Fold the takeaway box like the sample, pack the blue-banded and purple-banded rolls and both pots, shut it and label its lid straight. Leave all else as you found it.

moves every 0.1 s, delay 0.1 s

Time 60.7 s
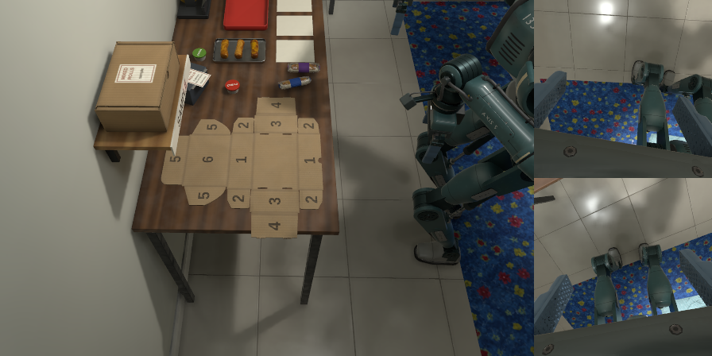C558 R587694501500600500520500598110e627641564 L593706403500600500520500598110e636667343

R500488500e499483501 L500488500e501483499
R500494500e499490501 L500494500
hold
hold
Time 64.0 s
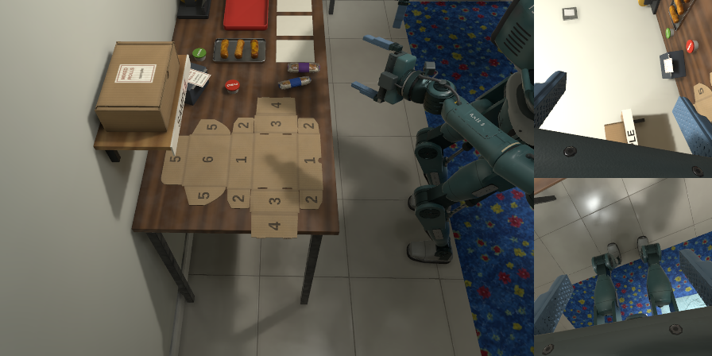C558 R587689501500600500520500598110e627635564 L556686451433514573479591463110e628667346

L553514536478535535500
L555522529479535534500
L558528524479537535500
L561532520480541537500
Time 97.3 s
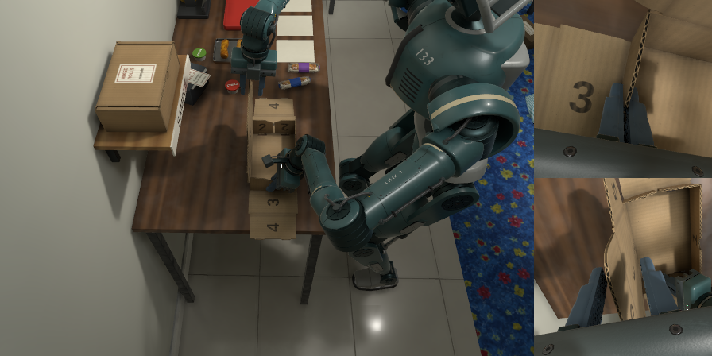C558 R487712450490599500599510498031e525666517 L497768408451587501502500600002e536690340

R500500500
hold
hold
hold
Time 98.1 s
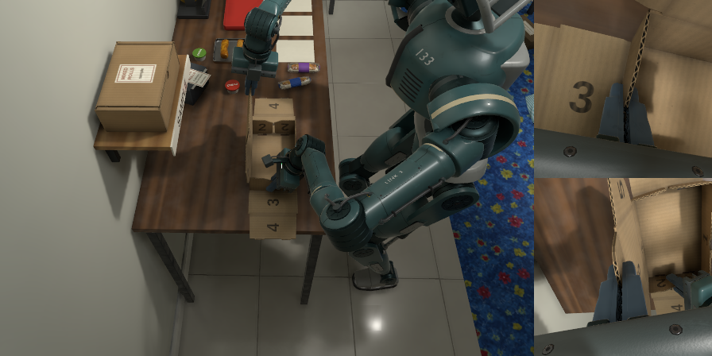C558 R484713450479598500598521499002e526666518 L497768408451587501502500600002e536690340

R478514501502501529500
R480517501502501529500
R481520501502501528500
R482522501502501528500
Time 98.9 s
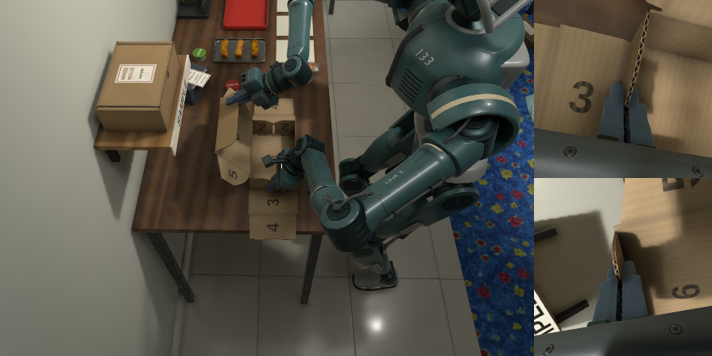C558 R469724450413550501550587499002e527676521 L497768407451587501502500600002e536690340

R520482500500501475500
R522483500500501474500
R517489499500500481534
R508496499
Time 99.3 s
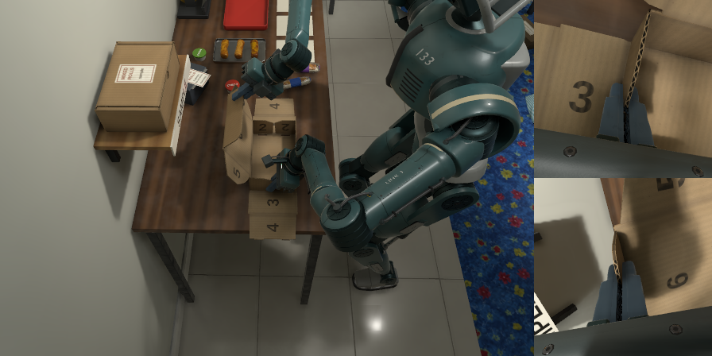C558 R476717450430572501572570499002e527667522 L497768407451587501502500600003e536690340

R501498500500501498500
hold
hold
hold
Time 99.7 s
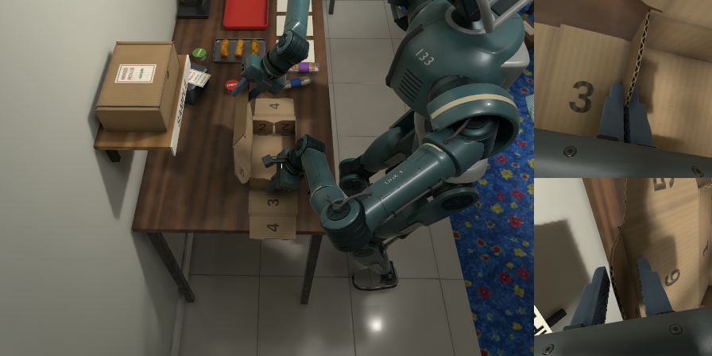C558 R478716450436577501577564498034e527666522 L497768407451587501502500600002e536690340

hold
hold
R504498517 L499501500500500500507
R509497535500498500497
R514501545501490497500
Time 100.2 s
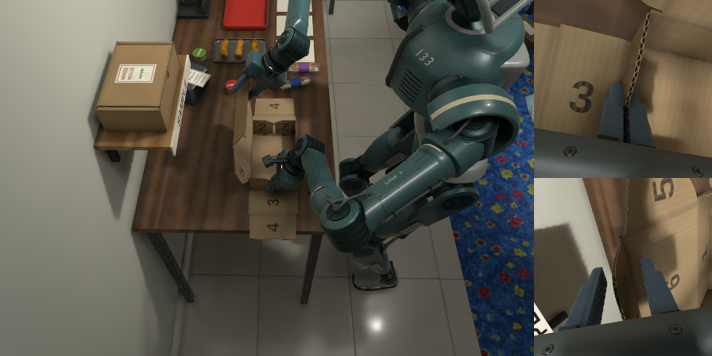C558 R479716455436577501577564499036e528666525 L498768407451587501502500600003e536690340

R518508546503481494497
R519514540504474492500
R519518533505471491497e539500542
R519519528505470491500
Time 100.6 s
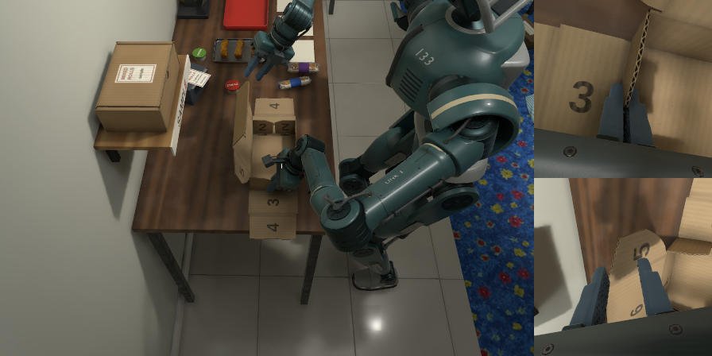C558 R487720473445583486579556526027e543666548 L497768408451587501502500600003e536690340

R519519528505469491497
R518520529505469492500
R518523531505468494497
R518527533503467498500 L499501499504500500500
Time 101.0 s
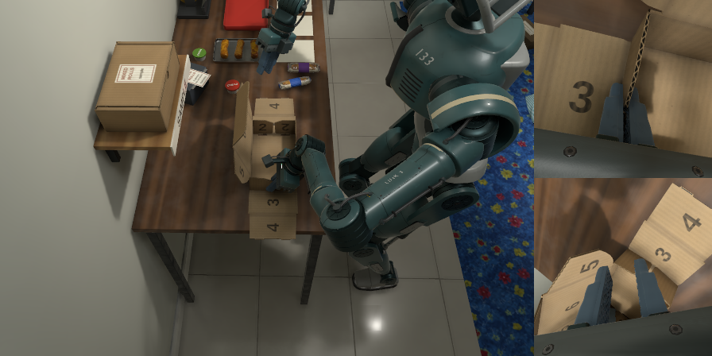C558 R495728486466590472564544563021e557668560 L497768408451587501502500600003e536690340

R518530534501467501497 L499501499507500500500
R516532534500468505500 L499501499510499500500
R515533534499470507497 L499501498511500499500
R513528529499475506500 L499501498510500499500
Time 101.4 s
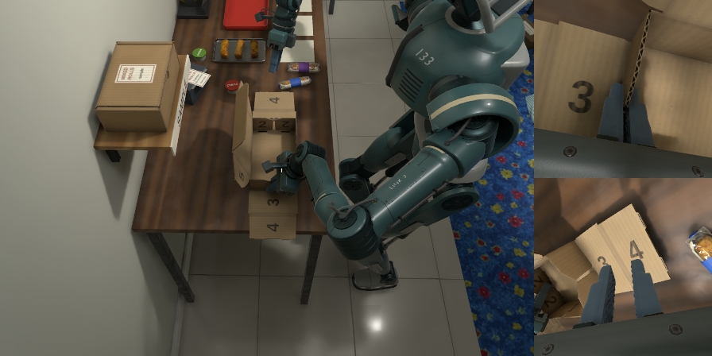C558 R503742501480589459526545586015e570673567 L497768407451587511502489599003e539690336

R510523521499480505497 L500501499508500500500
R503521506500488503500 L500501499505500500500
R498522494e486502495
R496523487e482504493
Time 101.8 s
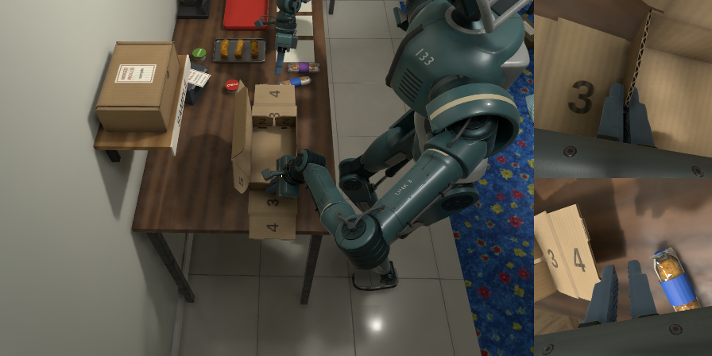C558 R506752507485587454502547588012e574676569 L497768407452585519502480598003e543690331

R495523486
R497517485
R498506484500500500503
R499489486
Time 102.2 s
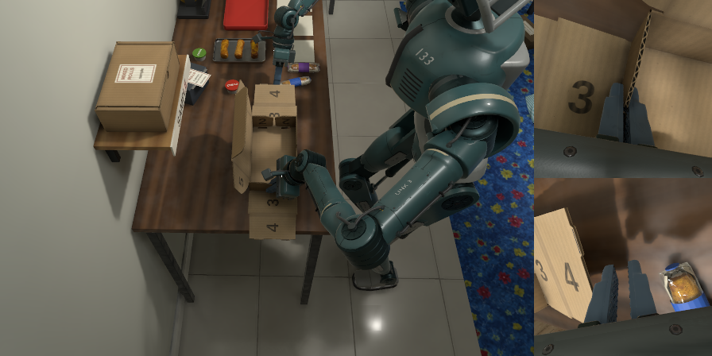C558 R504760501486588454502547588012e567678565 L497768407452585519502480598003e543690331

R500476489500500500497
R500470487 L500501501500500500500
R500472484 L500501501498500500500
R499478481 L500502501496500500500
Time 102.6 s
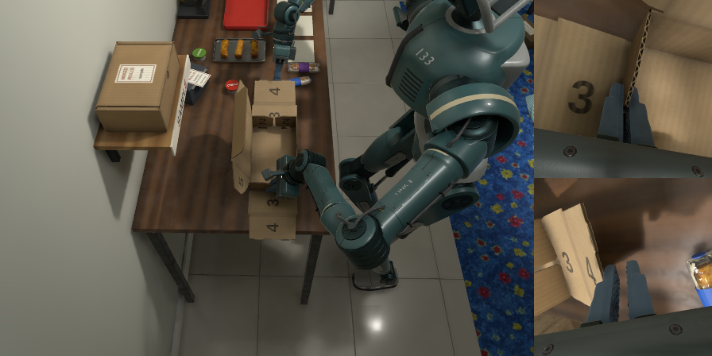C558 R504751496485588454502547588010e566676565 L497767407451585518502480598003e543690331

R499484478 L500502502494500500507
R499490475 L500502502492500500500
R499494473e483496491 L500502502491500499500
R499498471e480495489 L500502502492500499500
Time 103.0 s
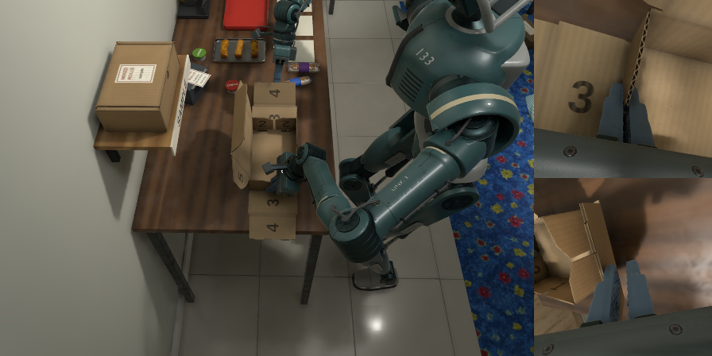C558 R504744486485588454502547588010e562675563 L497767407451587510502490600003e540690334

R499501470500500500510e479499487 L500502501494500499500
R499502473503500500500 L500502501496500499500
R499502476505500500520 L500502501498499499500
R499502479507500500500
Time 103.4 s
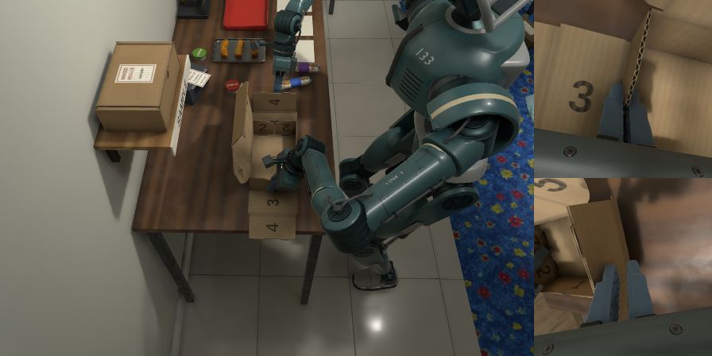C558 R504744474485589456502544590010e553673558 L497767407451587502502500600003e537690339

R499501483506500500500
R500501490504500500500
hold
hold
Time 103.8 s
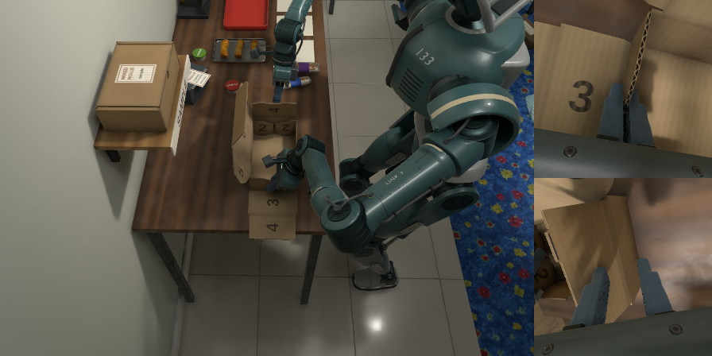C558 R504745468485592463502537593030e546672551 L497767407451587501502500600003e536690339

hold
hold
hold
R498499498500500500510
R497498496500500500520
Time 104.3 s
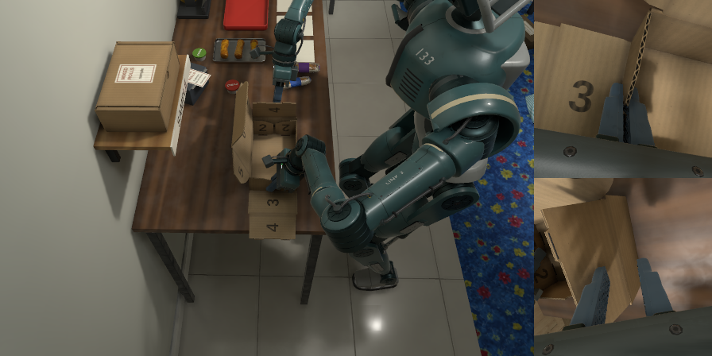C558 R504745468485592463502537593030e546672551 L497767407451587501502500600003e536690339

R497500492
R497505489500500500514
R497510488 L500502500499500500500
R497512488499500500504
